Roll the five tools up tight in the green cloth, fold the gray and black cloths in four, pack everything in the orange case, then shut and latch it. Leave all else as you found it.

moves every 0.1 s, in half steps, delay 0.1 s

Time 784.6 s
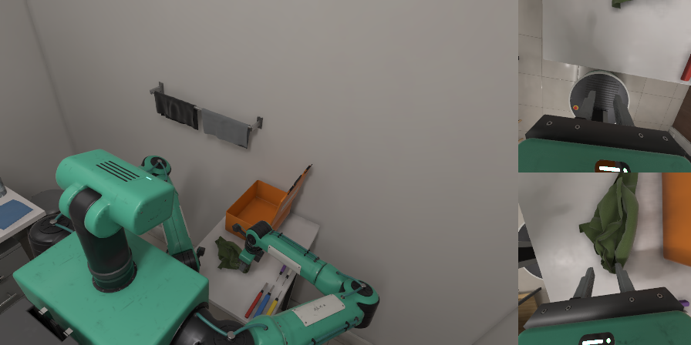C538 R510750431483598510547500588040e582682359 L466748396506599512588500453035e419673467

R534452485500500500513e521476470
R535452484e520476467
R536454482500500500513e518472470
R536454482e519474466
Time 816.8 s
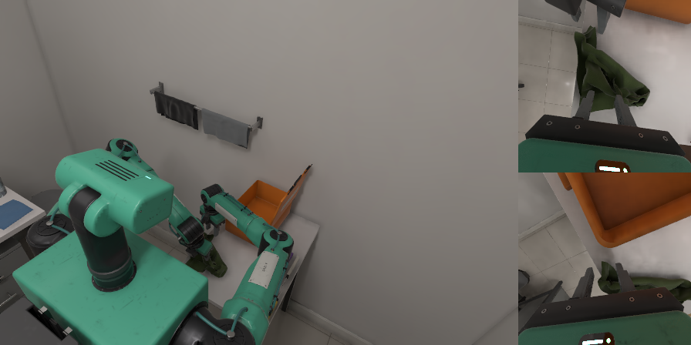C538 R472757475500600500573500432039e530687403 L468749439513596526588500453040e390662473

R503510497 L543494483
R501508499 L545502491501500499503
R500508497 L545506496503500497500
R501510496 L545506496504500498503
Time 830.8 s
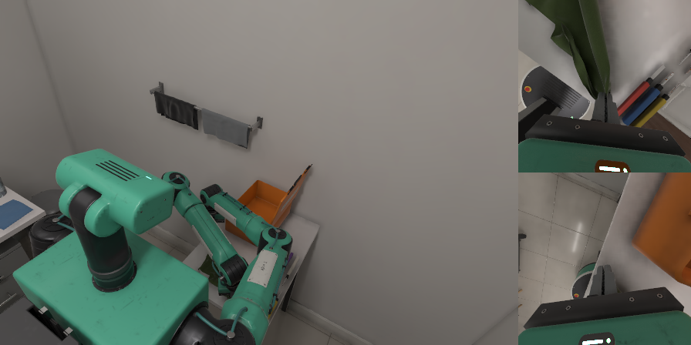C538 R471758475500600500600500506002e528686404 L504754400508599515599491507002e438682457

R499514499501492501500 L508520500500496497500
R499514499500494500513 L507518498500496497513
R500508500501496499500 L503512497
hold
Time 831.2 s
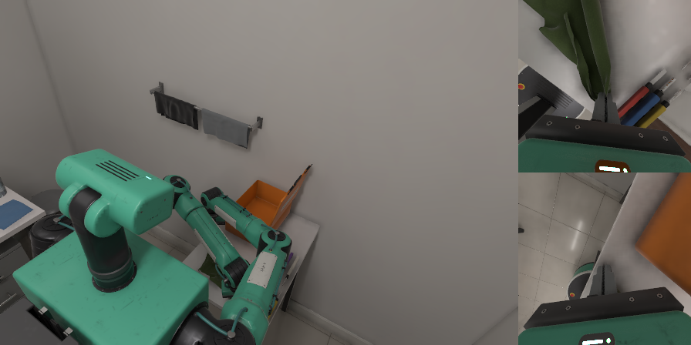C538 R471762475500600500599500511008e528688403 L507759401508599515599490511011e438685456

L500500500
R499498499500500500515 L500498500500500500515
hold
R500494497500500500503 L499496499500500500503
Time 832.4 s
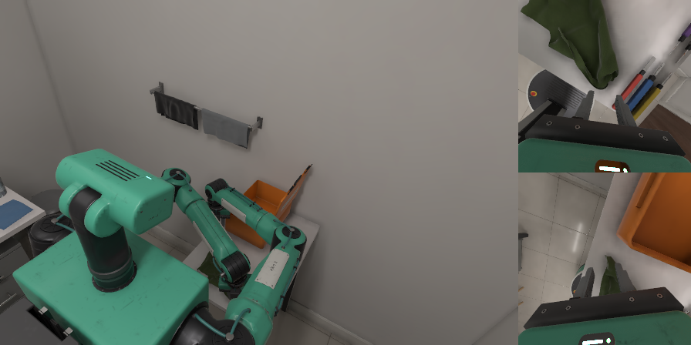C538 R477745471499600501600501503040e539679401 L504747398509599514600492495040e439677457

R563486463503504506500 L458494504500512503500
R563488463502506507500e567494459 L456494505500512503500
R563488463500506506500e563492458 L456494505501512501500
R563486463502504504500 L456494505503512503500
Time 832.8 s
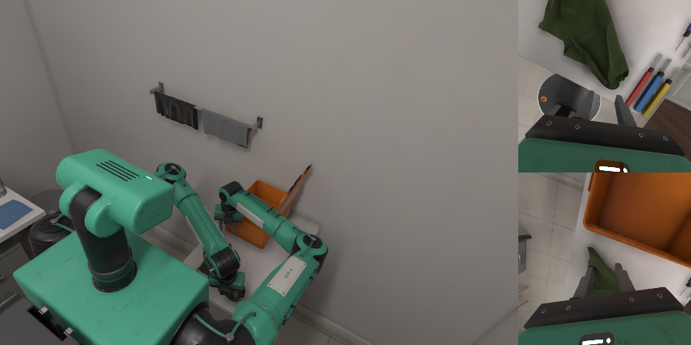C538 R490741463495600503600505500040e554678392 L496745399509599514599493485040e433674461

R561488462502504504500 L455494504502512504500
R563488463500506506500 L458494504500512503500
R563486463502506507500 L458494504501512501500
R561486462503504506500 L456496505501512501500
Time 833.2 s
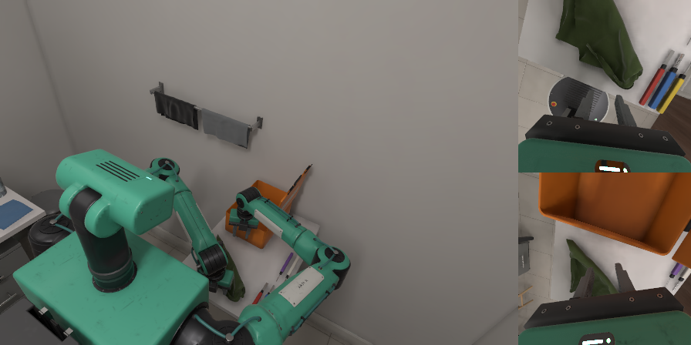C538 R505738456492600505600509496040e567678381 L486744400509599514597495476040e427672464

R561486462502504504500 L456494505500512503500
R561486465502504504500e543494444 L456494505500512503500
R561488465503504506500e540492444 L456494505501512501500
R563488463503506506500e538494440 L455494504501512501500
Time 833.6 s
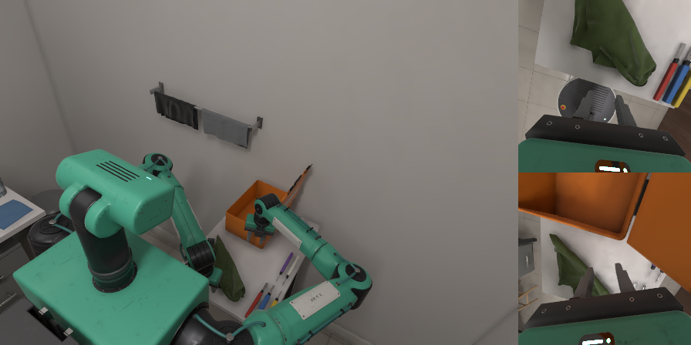C538 R519736448488599507599513493040e578677368 L477743402509599514594496467040e420670467

R563486463500506506500e534496441 L455494504503512503500
R561486465500504506500e530496443 L456494505503512503500
R561486465503504506500e528498439 L458494507500512503500
R557488466503506506500e524496443 L459494505500512503500
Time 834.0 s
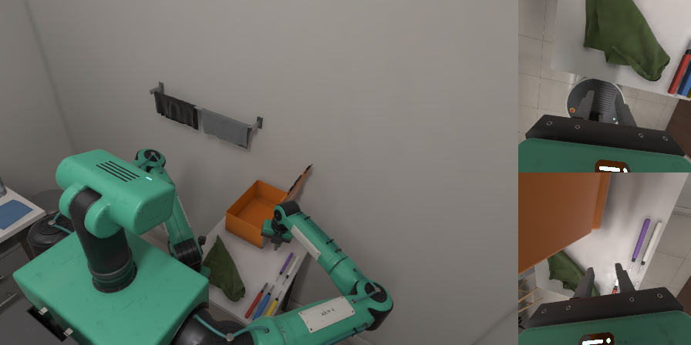C538 R533733440483598509598518489040e587676354 L467742403509599515591498458040e413667470

R533492477 L475496501
L490498499500502500500
hold
hold
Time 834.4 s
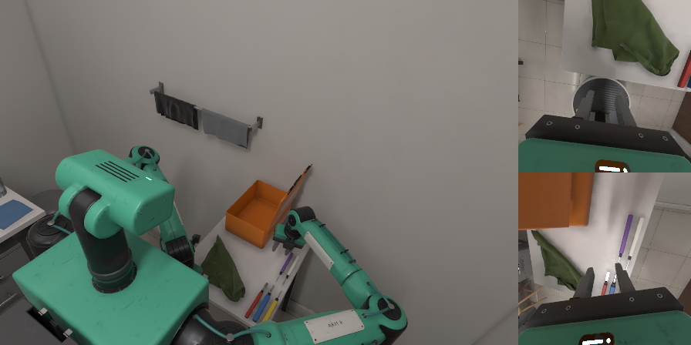C538 R541731435481598511597521487040e590675345 L462741403509599514588499453040e408666471

hold
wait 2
R497498500
hold
hold
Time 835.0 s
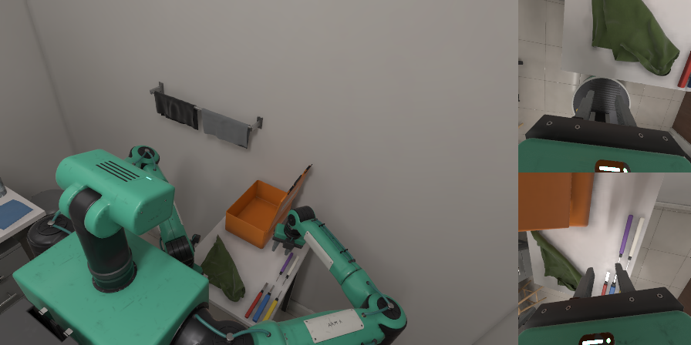C538 R541732435481598511597520487040e590675345 L462741404508599514588499453040e408666471

hold
R464504494500490497500 L486502520500500500496
R433510489500480492497 L475504540500500500493
R421510488500478492500 L470506549501500499500
R422510489500478492500 L470506549503500500497
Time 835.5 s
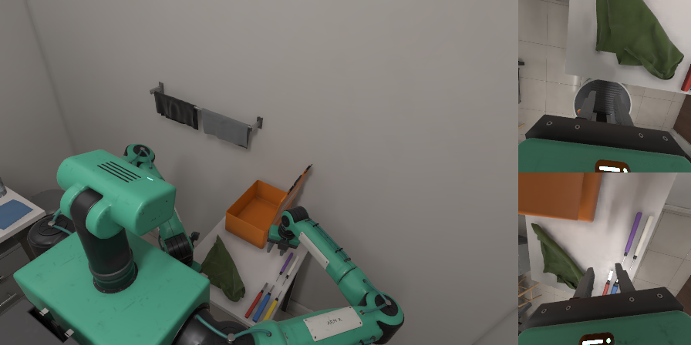C538 R534733434483598509598518494040e589676349 L460742408508599514588499453033e402665472

R426512487500478492500 L474506547
R428512486500478494500 L476506546
R432512485500478494500e477504542 L475504537
R436514486500480494500e477500542 L478504529
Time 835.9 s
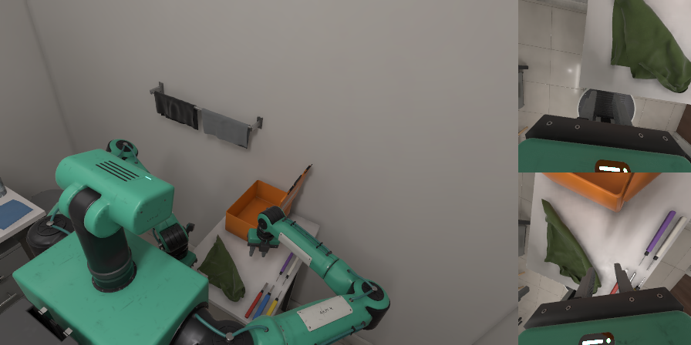C538 R518736432487599507599512511037e584678358 L454743419508599515588500453030e387663473

R440514487500482494497e477506539 L478504526499500501500
R442516486498482496497 L479504525499500501497
R442516483498480496500 L479504525499500501500
R442516483501480496500 L479504525
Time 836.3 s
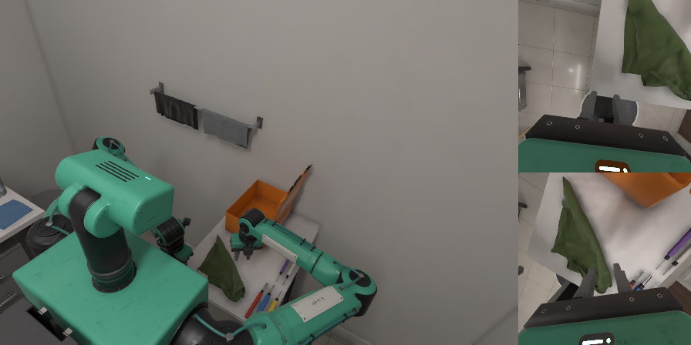C538 R504739429491599505596508525034e579679366 L449745425508599514588500453030e377661473

R440514484501482496500 L479504525497498500500
R445516486500482494500 L481504523
R456520488497484494500 L488502513
R467522491498486496500 L497498503
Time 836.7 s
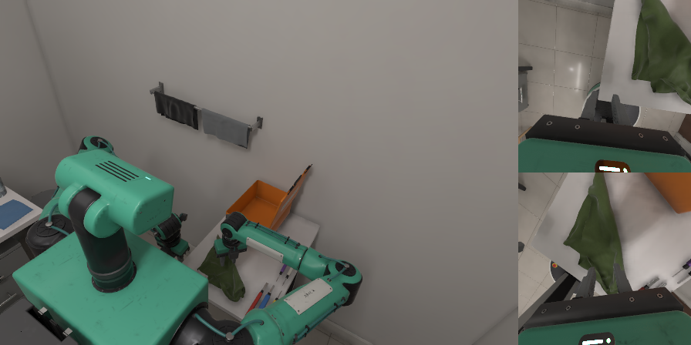C538 R491743426494600503592504539034e572681374 L444746431507599513589500453027e367660471

R476524491498488496500
R476526491497488494497 L501498499
R474524492497488494497
R474522492498488496500
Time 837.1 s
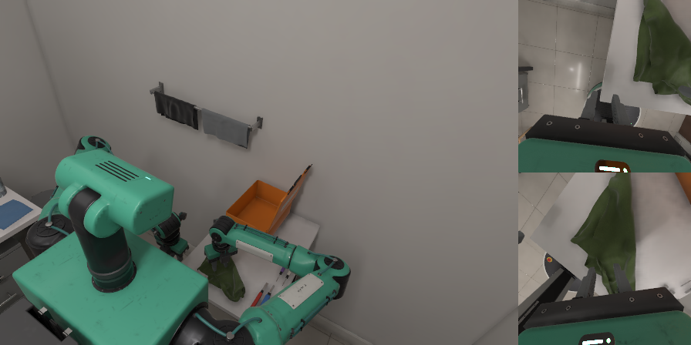C538 R485749424498600501587502548031e567684380 L444746432507599513588500453027e366660471

R484512493500494497500
hold
R501498499500500500500
hold
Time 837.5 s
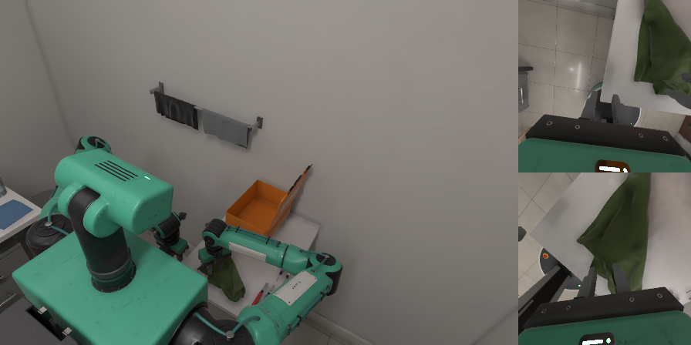C538 R481752423500600500585500553031e563686383 L444746432507599513588500453027e366660471

hold
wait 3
R503500497 L501498496
hold
hold
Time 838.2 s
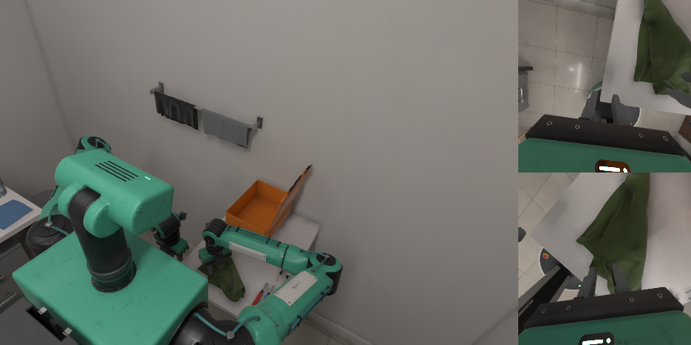C538 R481752424500600500585500553031e563686382 L444746432507599513589500453027e366660471

hold
R501510496
R501522493500500500497
R504526493
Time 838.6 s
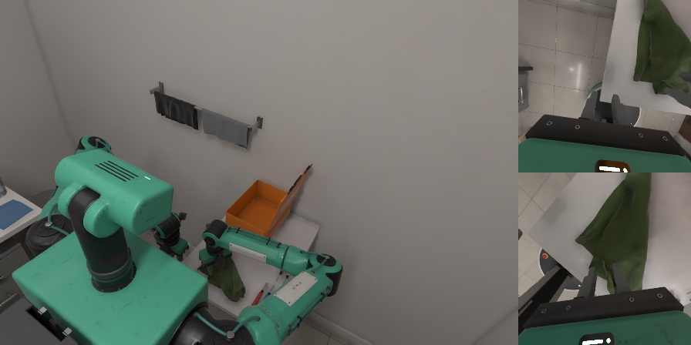C538 R482754423500600500585500553030e564686382 L444746432507599513588500453027e367660471

R503526494e501508496
R503526494
R503522494
R501512496
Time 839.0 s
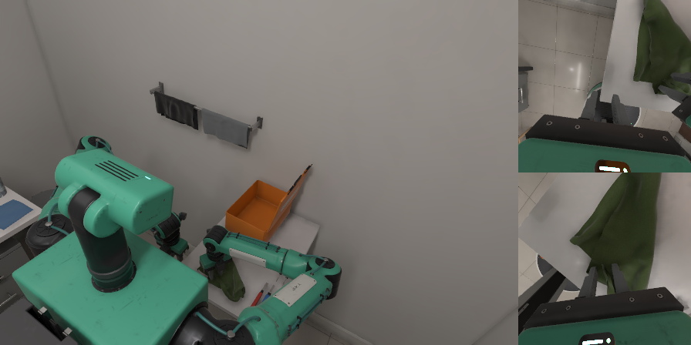C538 R482760422500600500585500553028e563689381 L444746432507599513589500453027e367660471

R500502497501500501497
R500500497500500500497
R500500497500500500494
R500498497500500500494
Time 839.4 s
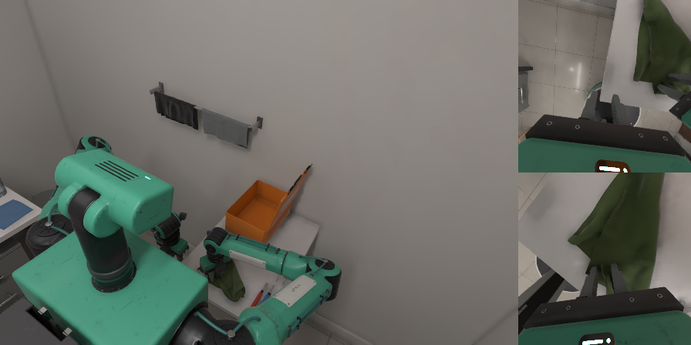C538 R482761422500600500585500553022e563690381 L444746432507599513588500453027e367660471

hold
hold
R500498497500500500494
hold
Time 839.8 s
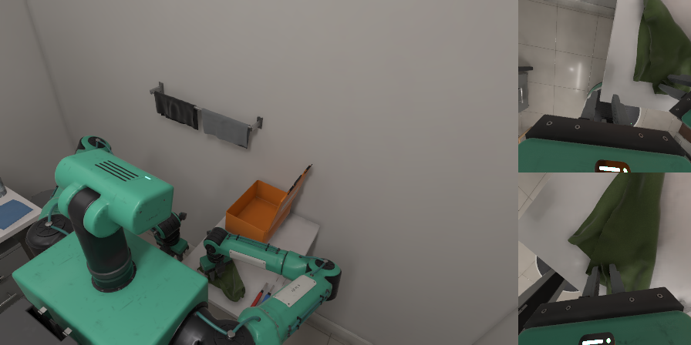C538 R482761422500600500585500553013e563690381 L444746432507599513588500453027e367660471

hold
hold
R500498500501500501496
hold
R500500497500500500497
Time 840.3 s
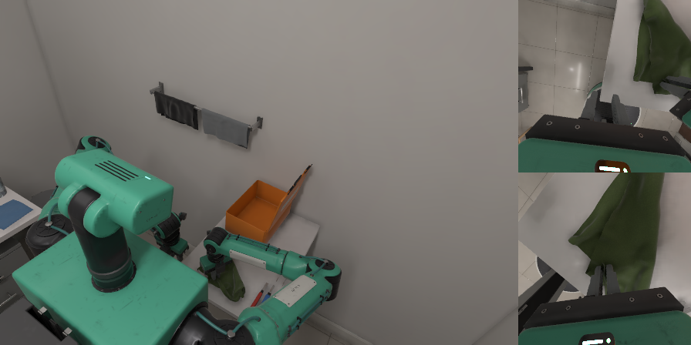C538 R482761422500600500585500553008e564690381 L444746432507599513588500453027e367660471

hold
R500498497500500500506
hold
hold
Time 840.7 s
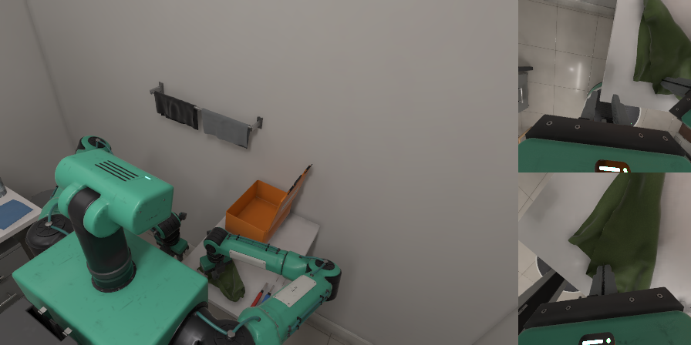C538 R482761422500600500585500553006e564690381 L444746432507599513588500453027e367660471

hold
R501500499500500500497
hold
R500498497
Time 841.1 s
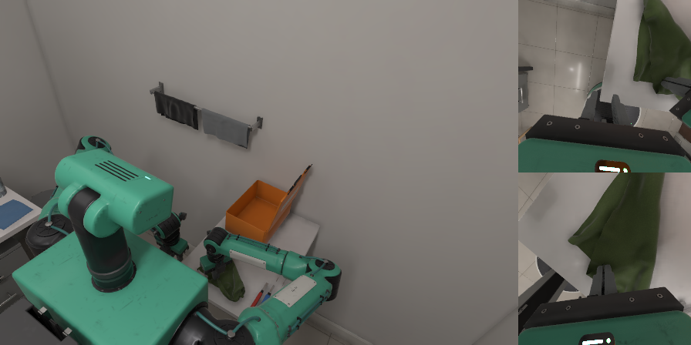C538 R482761422500600500585500553002e564690381 L444746432507599513588500453027e367660471

hold
R500498497501500499497
hold
R501498499500500500500
R501498499500500500504
